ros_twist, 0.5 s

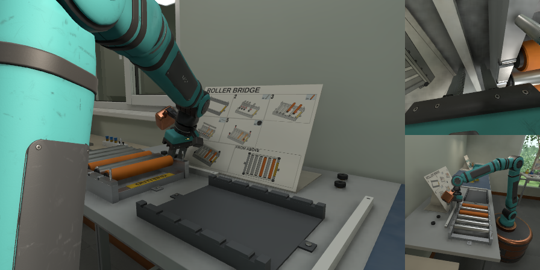R 751 212 15, 13 39 -91, -94 33 0, 33. Camera 14 -207 248, 91 39 -16, 39 -92 -1

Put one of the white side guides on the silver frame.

twist: {linear: {x: 0.001, y: 0.000, z: 0.001}, angular: {x: 0.00, y: 0.00, z: 0.00}}
gripper: {position: 0.000}
